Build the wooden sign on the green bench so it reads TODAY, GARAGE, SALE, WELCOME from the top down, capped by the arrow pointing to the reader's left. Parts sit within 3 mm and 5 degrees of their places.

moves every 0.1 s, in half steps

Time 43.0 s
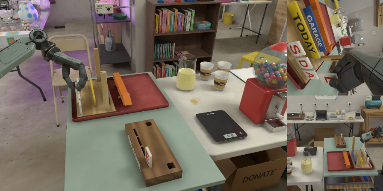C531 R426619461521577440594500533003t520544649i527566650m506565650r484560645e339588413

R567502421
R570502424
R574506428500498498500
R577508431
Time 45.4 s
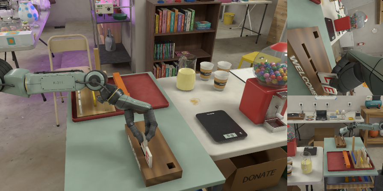C531 R502633397525576440593499537003t520544649i528566650m506566650r484560645e375581413

R500508500
R500506500
R500508500
R500512500
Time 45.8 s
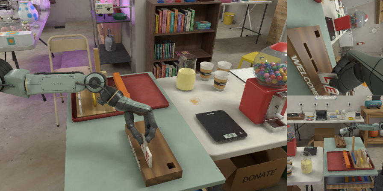C531 R502635397525575439593498537003t520544649i528566650m506566650r484560645e375581413

R500514500
R500514500
R500512500
R500508500
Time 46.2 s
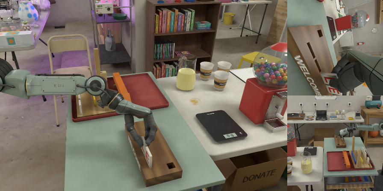C531 R502638397525575439593498536003t520544649i528566650m506566650r484560645e375581413

R500504500
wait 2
R500502500t501507498i500495499m500497499
Rt501500500i500499500m500499500
R500500500t500499500i500501500m500501500r500501500
hold
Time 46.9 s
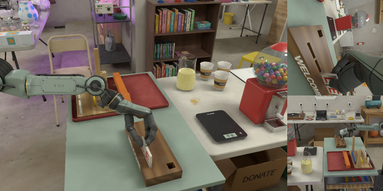C531 R502638397525575439593498537005t520542649i528566651m506566651r484560645e375581413

Rt500500499i500501500m500502500r500502500
Rt500499500i500501500r500502500
R500496500t500495500i500506500m500505500r500506500
R500494500t500492500i500510499m500509499r500508499
R498492500t500490500i500512499m500512499r500515500
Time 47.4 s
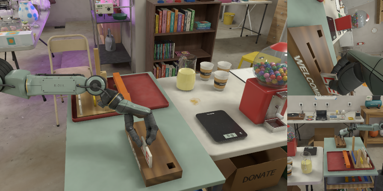C531 R502638397525575439593498537016t520537649i528572650m506572650r484566645e375581413

R498484500t500490500i500511500m500512500r500518500
R498468500i500508500
R493454505t500497500r500508500
R467452520
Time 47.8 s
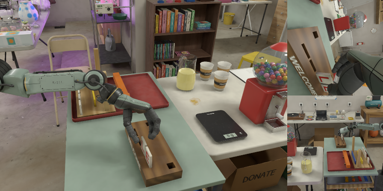C531 R501632397525575439593498537036t520528649i528583650m506583650r484583645e374581413

R440458539500502502500
R423468549
R418476552
R418480554500504502500
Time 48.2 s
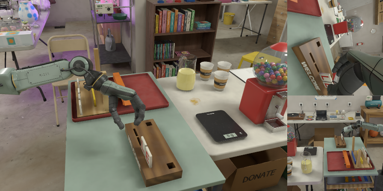C531 R488624406525576440593498536037t520528649i528584650m506584650r484585645e360586414

R418480554
R419484556500504502500
R419488557502504502500
R422490561
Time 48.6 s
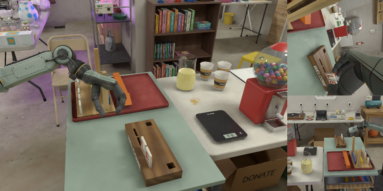C531 R470620418523576440594498534037t520528649i528584650m506584650r484585645e346588414

R422496563501502504500
R425502567501504504500
R429508568
R432514571502502502500
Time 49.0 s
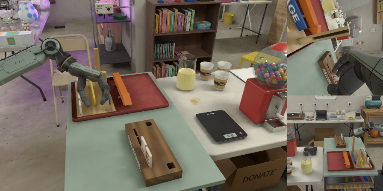C531 R452619432522577440594499533037t520528649i528584650m506584650r484585645e338588412

R434518575503504504500
R437524577503504504500
R441528578
R443530577503502504500
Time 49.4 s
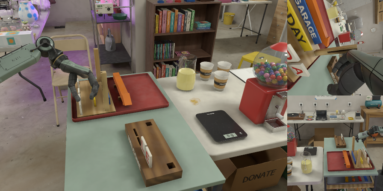C531 R438623449520578441595499531037t520528649i528584650m506584650r484585645e337588411

R446528573
R461528552502502502500
R477528533
R489520516
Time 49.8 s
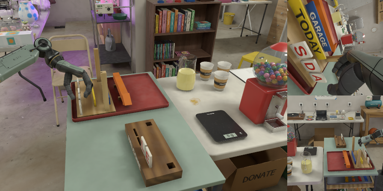C531 R427630463519579442595499530037t520528649i528584650m506584650r484585645e339588414

hold
hold
hold
R500522500t500504500i499498500m500496499r500497500
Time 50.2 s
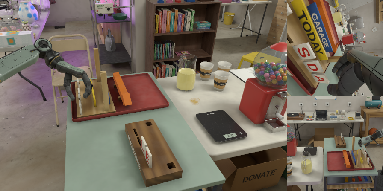C531 R427631463518579442595500530037t520528649i528584650m506584650r484585645e339588414

R500544500t500505500i499496500m500494499r500495500
R500548500t500505500
R500540500t500504500i500496500m500495500r500495500
R500524500t500504500i500496500m500496500r500496500
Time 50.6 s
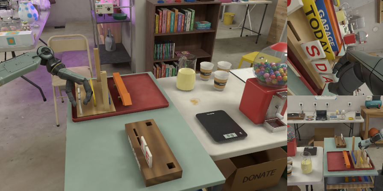C531 R427641463518579442596500530026t520533649i527580650m506578649r484580645e339588414

Rt500504500i500496500m500496500r500495500
Rt500504500i500496500m500496500r500495500
Rt499504500i500496500m500496500r500495500
Rt499504500i500496500m500496500r500495500
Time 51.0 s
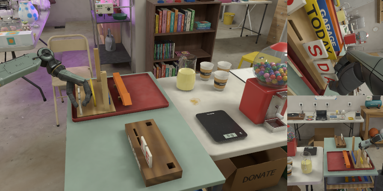C531 R427642463518579442595500530016t520538649i527575650m506572650r484573645e339588414

Rt500504500i500496500m500496500r500495500
Rt500504500i500496500m500496500r500495500
Rt500504500i500496500m500496500r500495500
Rt500504500i500496500m500496500r500495500
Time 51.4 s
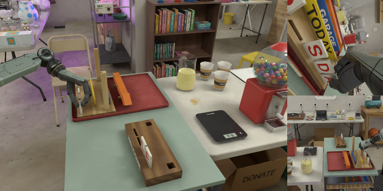C531 R427642463518579442595500530007t519542649i527570650m506568650r484567645e339588414

Rt500499500i500496500m499500500r500495500
Rt500499500i500496500
Ri500495500
Rt500507498i500499499m500498499
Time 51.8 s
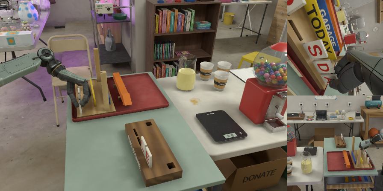C531 R427641463518579442595500530007t519541649i527566650m505568650r484562645e339588414

Rt501513496i500497498m501496499
R500496500t502518494i500494497m501495498
R500490500t502516495i500492497
R500482500m500495498
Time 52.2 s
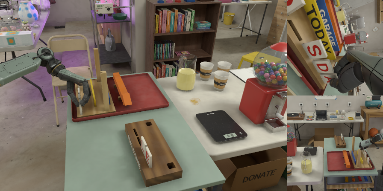C531 R427641463518579442595500530003t520545648i527567650m505567650r484562645e339588414

R500474500
R500470500
R500472500m500494498
R500482500
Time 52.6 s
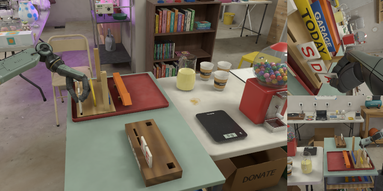C531 R427635463518579442595500530003t520545648i527567650m505567650r484562645e339588414

R500492500
hold
hold
R511494480
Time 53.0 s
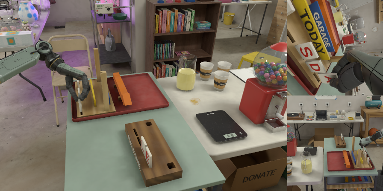C531 R427634463518579442595500530003t520545648i527567650m505567650r484562645e339588414

R522488453
R533488427500498500500
R545492411498496498500
R552494407498496498500
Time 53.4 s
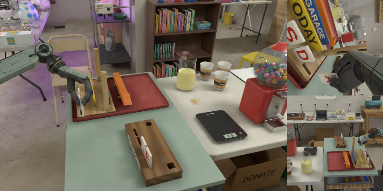C531 R434631449519579442595500531003t520545648i527567650m505567650r484562645e335588409

R560492414498496498500
R571492422497496496500
R581494430499496496500
R589494439
